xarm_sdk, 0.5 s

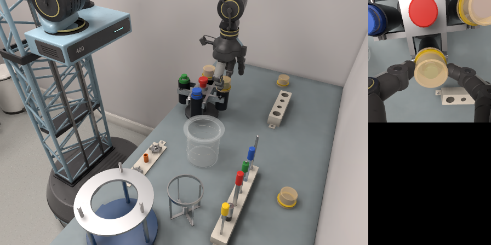R 638 176 178, -2 4 -100, -1 100 4, 40, tips 0 -31 174, 30 100 175, 0 33 177, -30 94 176. Base. Camera 977 -676 746, -39 65 -65, 86 51 0
arm.set_servo_cartesian([637.7, 176.0, 177.9, 177.9, -1.1, -179.3])
arm.set_gripper_position(226)
arm.move_thumb(0.0, -31.1, 174.3)
arm.move_index(30.3, 99.8, 174.7)
arm.move_middle(0.0, 32.7, 177.0)
arm.move_ring(-30.3, 94.2, 175.9)
base.move(0.0, 0.0, 0.0)

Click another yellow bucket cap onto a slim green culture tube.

arm.set_servo_cartesian([635.7, 175.0, 167.7, 177.9, -1.1, -179.3])
arm.set_gripper_position(140)
arm.move_thumb(0.0, -1.5, 163.0)
arm.move_index(30.3, 99.7, 174.8)
arm.move_middle(0.0, -14.1, 156.1)
arm.move_ring(-30.3, 94.3, 175.8)
